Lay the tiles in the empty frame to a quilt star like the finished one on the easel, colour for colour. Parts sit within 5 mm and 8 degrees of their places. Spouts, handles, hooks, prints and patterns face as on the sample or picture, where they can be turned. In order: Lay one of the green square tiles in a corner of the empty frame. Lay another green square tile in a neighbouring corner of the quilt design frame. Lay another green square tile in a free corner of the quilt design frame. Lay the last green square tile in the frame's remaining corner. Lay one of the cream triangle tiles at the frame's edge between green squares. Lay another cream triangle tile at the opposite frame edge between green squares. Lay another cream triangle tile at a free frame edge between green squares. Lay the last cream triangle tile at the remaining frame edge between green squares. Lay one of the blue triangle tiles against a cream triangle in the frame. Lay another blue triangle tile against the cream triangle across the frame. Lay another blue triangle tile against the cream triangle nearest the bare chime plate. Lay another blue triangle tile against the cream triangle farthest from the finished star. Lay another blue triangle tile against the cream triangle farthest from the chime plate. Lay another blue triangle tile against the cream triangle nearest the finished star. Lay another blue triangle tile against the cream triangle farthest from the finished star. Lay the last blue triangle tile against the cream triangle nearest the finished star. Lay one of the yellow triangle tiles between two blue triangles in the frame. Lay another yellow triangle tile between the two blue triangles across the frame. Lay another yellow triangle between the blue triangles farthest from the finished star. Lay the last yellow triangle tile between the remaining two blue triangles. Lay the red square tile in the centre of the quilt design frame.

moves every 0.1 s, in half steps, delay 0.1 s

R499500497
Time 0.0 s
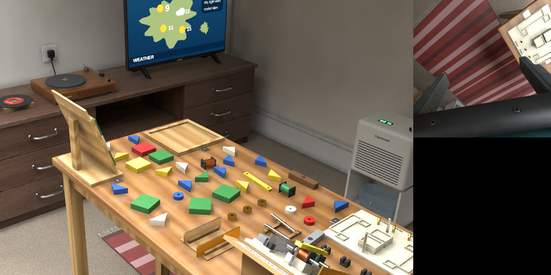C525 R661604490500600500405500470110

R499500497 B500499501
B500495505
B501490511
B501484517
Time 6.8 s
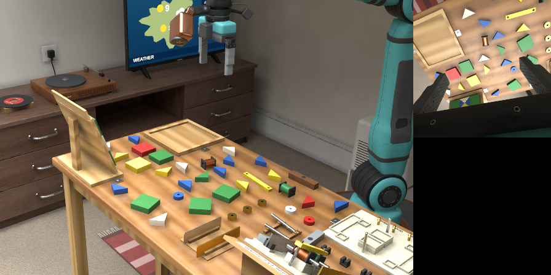C525 R508604584500600500555500416110

hold
hold
hold
hold
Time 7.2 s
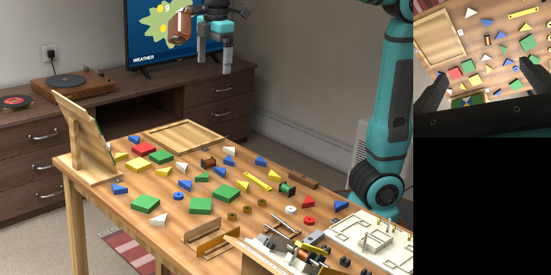C525 R508604584500600500555500416110

R506516471500496500460
R512532442500490500460
R516556416500486500460
R516574409500482500500
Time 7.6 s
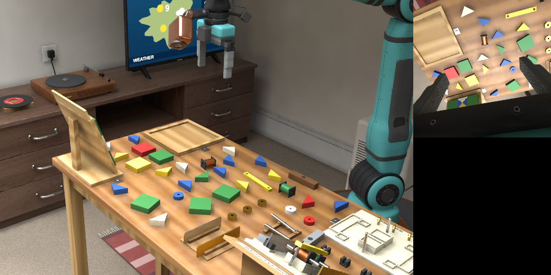C525 R509606579500600500557500418110

R516590409500482500460
R516598412500482500481
R514604415497482501500
R514608419497482501500
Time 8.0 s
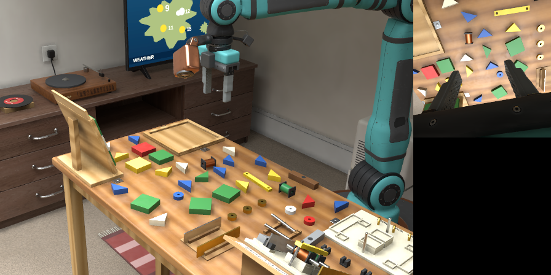C525 R511622563500600501566500425068

R514610424497482501500
R514612427500482500500
R513612428500482500500
R511614432500482500500
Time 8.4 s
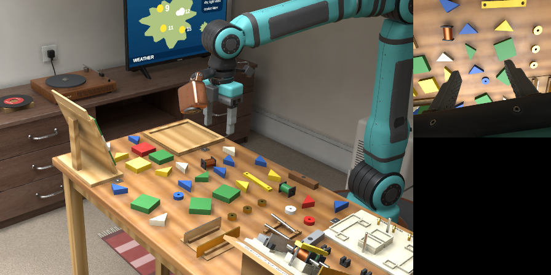C525 R513640551500600501573500432068

R512616435497484501500
R512614437497484501500
R511596448497486501500
R508574460500488500500
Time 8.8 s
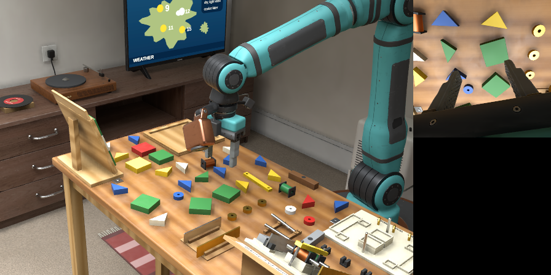C525 R515658541500600500579500439068

R505542477
R503522490
hold
hold
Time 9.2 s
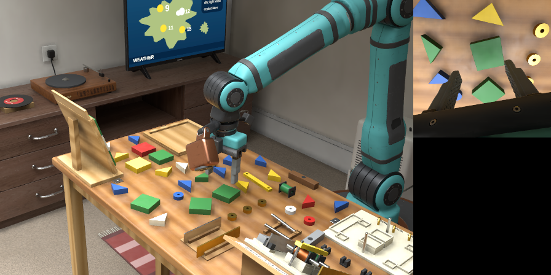C525 R515663538500600501581500441068

hold
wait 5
R506514501
R512526500499498502500
R516534500
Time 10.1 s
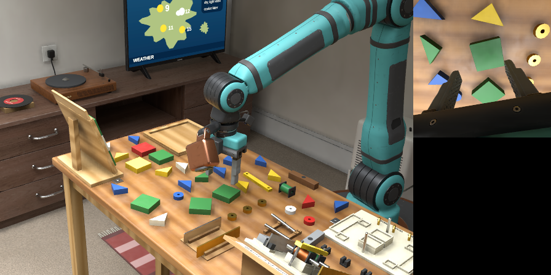C525 R516665538500600500581500442068

R516534500
R516532500500498500500
R514530499
R512530500
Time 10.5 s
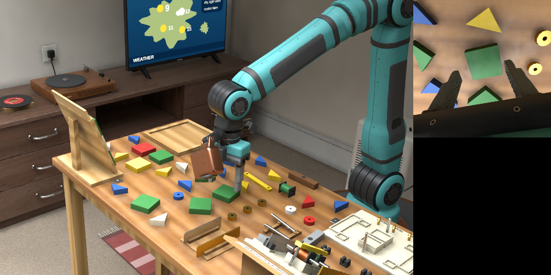C525 R518670538500600500582500442068

R509528501
R504522500
R502514501
hold
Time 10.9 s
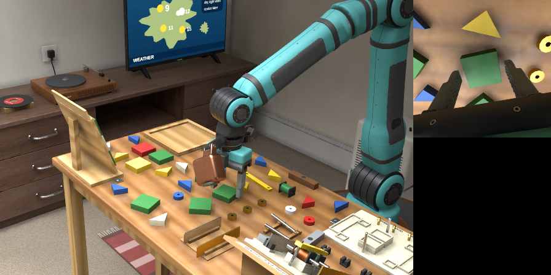C525 R519673538500600500582500443068

R502504501
hold
R502502501500500500475
hold
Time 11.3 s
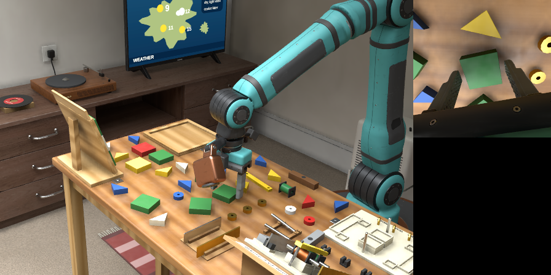C525 R519674538500600500582500443053

hold
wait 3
R500476500
R500452504
R498430522500504500500
